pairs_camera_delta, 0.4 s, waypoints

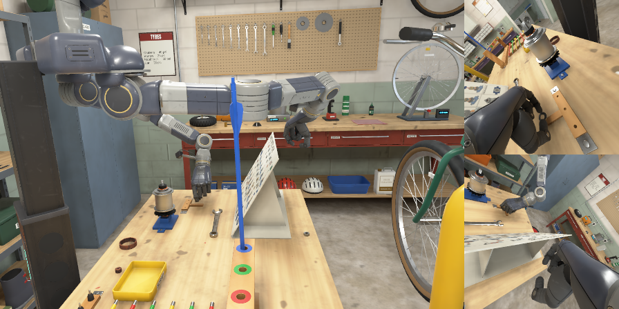R 221 -23 1103, 13 94 33, -56 -20 80, 15, tips 17 26 106, 17 68 107, 6 43 74, -10 40 66, -22 39 59. L -133 184 1299, 4 97 25, 7 -26 96, 6, tips 18 -31 107, 18 -61 108, 6 -43 66, -9 -40 59, -21 -40 53. Base. Camera 1393, -3 -97 -26

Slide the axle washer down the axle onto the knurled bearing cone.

R: position x=+7 y=+80 z=-13 rotation rx=-0.4 ry=+6.8 rz=+3.0 grip=-1 thumb thumb_x=+0 thumb_y=+0 thumb_z=+0 index index_x=+0 index_y=+0 index_z=+0 middle middle_x=+0 middle_y=+0 middle_z=+0 ring ring_x=+0 ring_y=+0 ring_z=+0 little little_x=+0 little_y=+0 little_z=+0 | L: position x=-24 y=-46 z=-59 rotation rx=-0.2 ry=+1.5 rz=+0.8 grip=-6 thumb thumb_x=+0 thumb_y=-3 thumb_z=-2 index index_x=+1 index_y=+6 index_z=-3 middle middle_x=+0 middle_y=-1 middle_z=-2 ring ring_x=-1 ring_y=-1 ring_z=-1 little little_x=+0 little_y=-1 little_z=-1 | base forward=+0 left=+0 turn_left=+0.0
